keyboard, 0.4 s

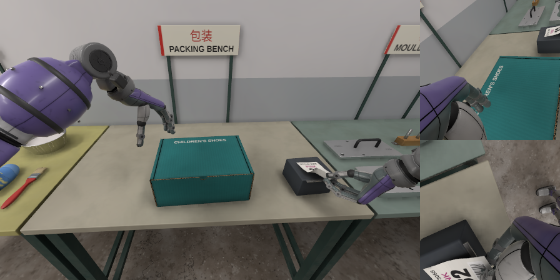R 359 387 382, -62 31 72, 4 93 -37, 0, tips 16 40 124, 21 51 124, 4 51 125, -12 46 121. L -152 267 433, 6 98 -18, -61 -10 -78, 93, tips 15 7 125, 21 -100 126, 4 -101 125, -12 -101 122. Base. Head 0 33. Camera 486, 0 55 84, 100 0 0

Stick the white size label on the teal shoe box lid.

R> a9 r54 w5 k1 l1
